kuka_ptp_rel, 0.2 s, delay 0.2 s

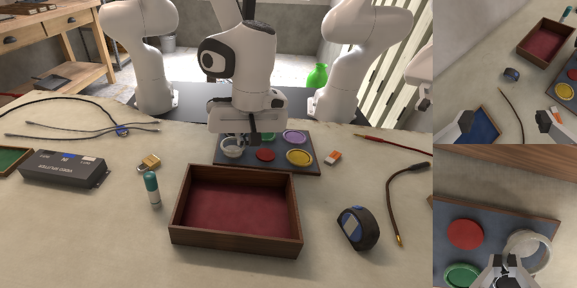R joints 31 14 16 139 -17 26 51, 399 6 52, 7 -2 -100, 17 -98 3, 7. L joints 0 -18 0 150 65 31 73, 539 334 248, 50 -46 -73, -77 -63 -13, 80. Camera 903 -24 444, -77 -7 -63, -10 100 1

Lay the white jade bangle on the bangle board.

R: PTP_REL {A1 0.16, A2 0.46, A3 -0.23, A4 -0.08, A5 -0.37, A6 -0.35, A7 0.30}
R: GRIP(4.5)
